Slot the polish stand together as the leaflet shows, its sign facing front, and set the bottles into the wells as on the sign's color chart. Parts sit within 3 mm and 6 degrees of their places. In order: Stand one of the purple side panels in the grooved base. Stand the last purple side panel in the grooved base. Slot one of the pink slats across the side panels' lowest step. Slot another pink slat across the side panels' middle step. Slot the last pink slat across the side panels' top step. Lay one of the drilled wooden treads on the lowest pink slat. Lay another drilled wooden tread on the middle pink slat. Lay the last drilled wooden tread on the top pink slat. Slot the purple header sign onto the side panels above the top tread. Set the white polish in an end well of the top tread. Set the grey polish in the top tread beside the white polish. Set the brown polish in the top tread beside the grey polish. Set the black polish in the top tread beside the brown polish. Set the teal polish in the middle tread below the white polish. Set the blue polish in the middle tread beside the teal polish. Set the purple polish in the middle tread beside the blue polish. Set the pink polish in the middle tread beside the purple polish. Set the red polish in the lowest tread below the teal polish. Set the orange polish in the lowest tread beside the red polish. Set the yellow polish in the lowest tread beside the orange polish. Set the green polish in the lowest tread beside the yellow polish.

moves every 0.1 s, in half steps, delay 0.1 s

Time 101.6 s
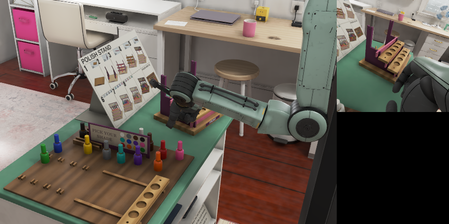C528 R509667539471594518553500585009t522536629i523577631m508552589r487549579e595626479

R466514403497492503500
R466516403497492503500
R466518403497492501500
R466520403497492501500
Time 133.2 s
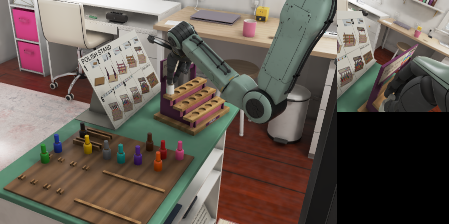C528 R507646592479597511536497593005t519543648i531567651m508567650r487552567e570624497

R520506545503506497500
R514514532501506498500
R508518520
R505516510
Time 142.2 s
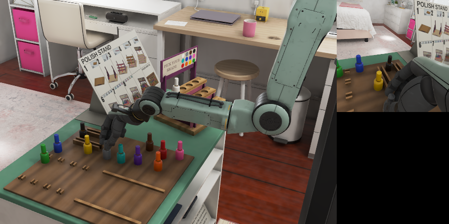C528 R453680529459590484464500593010t520541649i531569651m508571650r487548579e573625486

Rt500501499i499498499m500499499
Rt501507498i499497499m500498499r500500499
Rt501512496i499496498m500497498r500500496
Rt501514496i499494498m500495498
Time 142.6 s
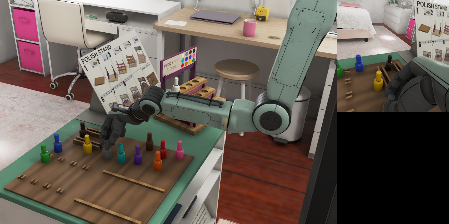C528 R453680529459590484464500593007t520542649i531567650m508569650r487549578e573625486

R500500500m500494497r500500496
R500492500i498493498m500493497r500500497
R500484500r500500497
R505482504500502500500r500501497
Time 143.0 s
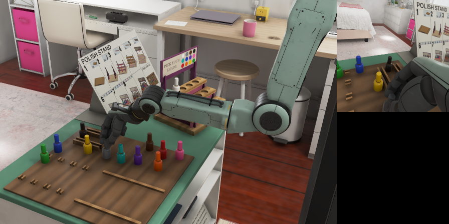C528 R453678529459590484464500593006t519543648i531567650m508569650r487549574e573625486

R513482511
R523480519501504498500r500501497
R533482526501506498500
R544482537501506498500t502512496r500501497
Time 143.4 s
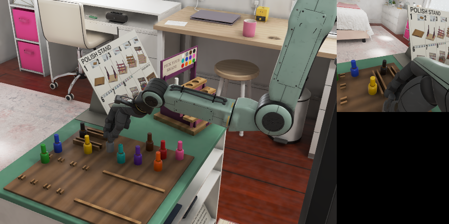C528 R457673532460590485466500594006t519543648i531567650m508569650r487550570e575625485

R554480544501508496500
R562478553502510494500
R568478560504512495500r500501499
R571478563504512495500
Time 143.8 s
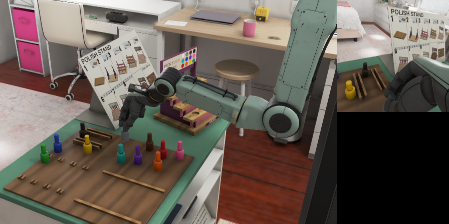C528 R472667545461592490474500597006t520543648i531567650m508569650r487551568e582626484

R569478564502514494500
R568478566501514496500
R568476566503512497500
R570476567502512494500
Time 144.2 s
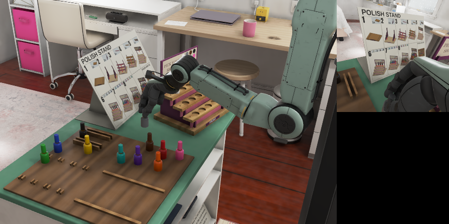C528 R486663558462592494482499598006t520543648i531567650m508569650r487551567e585626482

R570478567502512494500
R571478565505512493500
R571478563503512492500
R571478563502512494500
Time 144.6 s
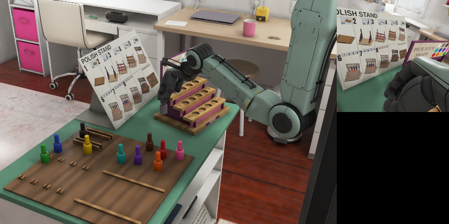C528 R502657572466594498491498600006t520543648i531567650m508569650r487551567e586626482

R571478565502512494500
R567478568502514494500
R560478570504514495500
R545478573503514497500
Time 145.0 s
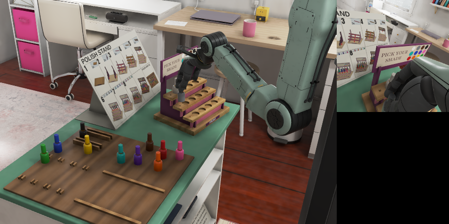C528 R519651589469595503501497600006t520543648i531567650m508569650r487551567e583626487

R528482573503514499500
R508486568503514499500
R493490563504512501500
R485496550503510503500
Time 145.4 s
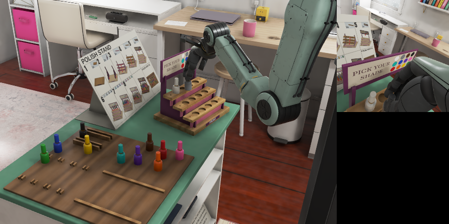C528 R522648603469595507510496599006t520543648i531567650m508569650r487551567e579625495

R483502536503508503500
R486508521
R492512512502502501500
R496510505
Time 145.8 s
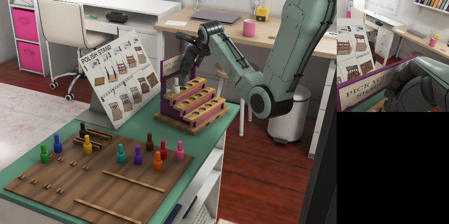C528 R519648610468594509515495599006t520543648i531567650m508569650r487551567e576624502

hold
R498502499
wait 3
R501502498
R503502499
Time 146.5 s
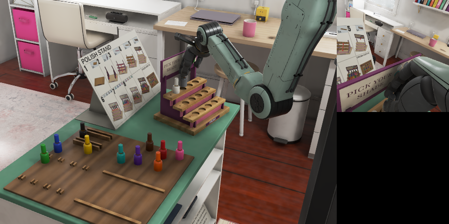C528 R519649611468594510515495599006t520543648i531567650m508569650r487551567e575623502

hold
hold
hold
R500504500501500504500
R500508500502500507500
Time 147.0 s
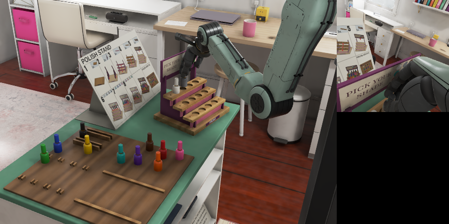C528 R519649611468594510515495599006t520543648i531567650m508569650r487551567e576624502

R503510499500500506500m499492497
R503512499500500506500
R502512501
R500512500
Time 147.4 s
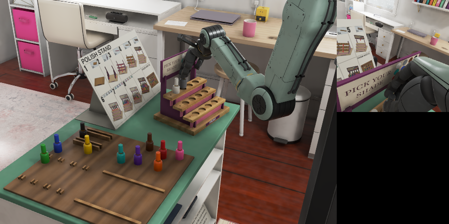C528 R519650611463592510515495599005t520543648i531567650m508569650r487551567e577624500

R498512499
R500512500
R500512500
R500512500
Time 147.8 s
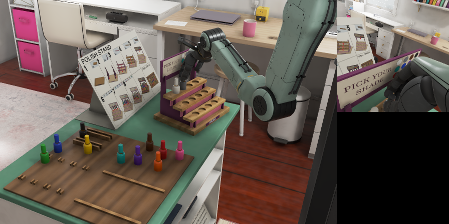C528 R519653611463592510515495599005t520543648i531567650m508569650r487551567e577624500

hold
hold
hold
Rt501509498i499495498m500495497
Rt500503499i500498499m500498499
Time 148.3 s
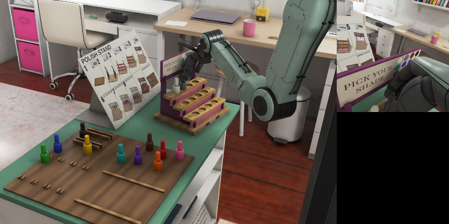C528 R519654611463592510515495599005t520543648i531567650m508569650r487551567e577624499

Rt500499500i500501500m500501500
hold
Rt500499500i500501500m500501500
Ri500501500m500501500
Rt500497500i500503500m500504500
Ri499504500m500504500
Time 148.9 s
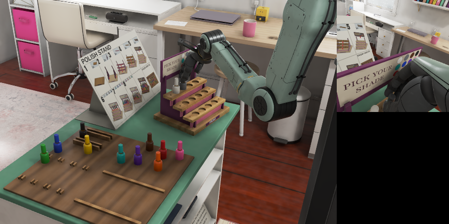C528 R519654611463592510515495599009t520541649i531568651m508570650r487551567e577624499

hold
Ri500503500m500501500r500498505
R498500499i500503500m500501500r500499506
R498486499t500497500i500504500m500503500r500499506
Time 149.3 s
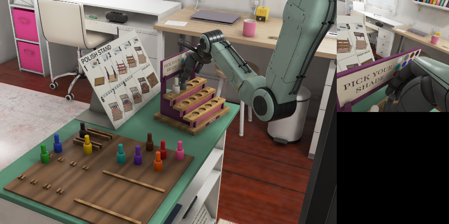C528 R519654611463592510515495599016t520538649i531573650m508574650r487550570e577624499

R500472500r500499507
R501466498t500498500
R498466495r500499504
R494474481r500500502
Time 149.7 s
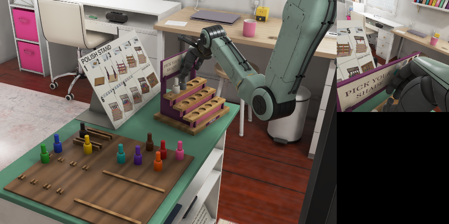C528 R519648610463592510515495599022t519536649i530576650m508577650r487549578e577624500

R489482464
R480490447r500500501
R476500430499500502500
R469512417
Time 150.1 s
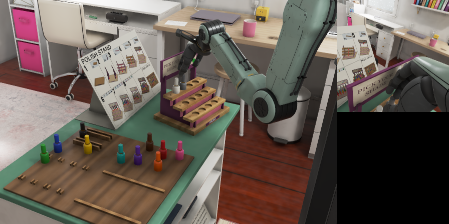C528 R516644603463592510516495599022t520536649i530576651m508577650r487549579e578625497

R464524409497500503500
R460532408
R459540412497498503500
R459542412497498503500
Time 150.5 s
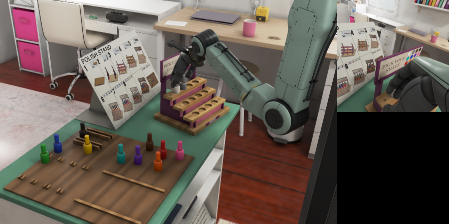C528 R508648583461592510516496599022t520536649i530576651m508577650r487549580e583626485

R459544412497500503500
R459546412497500503500
R458544413496498505500
R461544417
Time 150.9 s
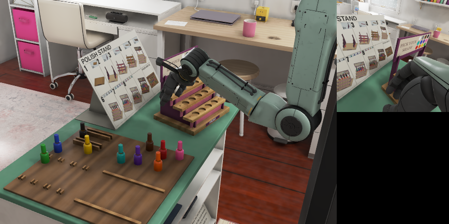C528 R499657563460591509517497599022t520536649i530576651m508577650r487549580e590626479

R465540424497498503500
R471538437
R477534452
R485532469497498501500
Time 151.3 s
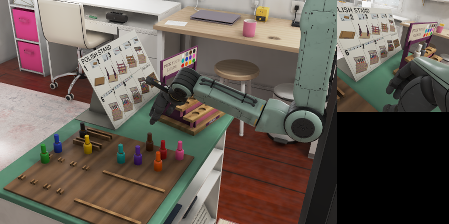C528 R491666545458590508516499599022t520536649i530576651m508577650r487549580e594626479

R491526484
R496516492497500501500
hold
hold
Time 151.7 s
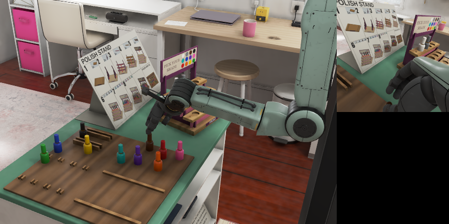C528 R489671542457590507516500599022t520536649i530576651m508577650r487549580e594626479

hold
R500514500
R500528500
R499534502
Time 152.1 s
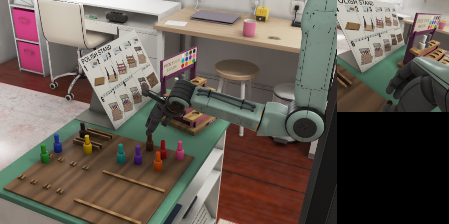C528 R489673542457590506516500599022t520536649i530576651m508577650r487549580e594626479

R501534503
R500528500
R500520500
R500510500
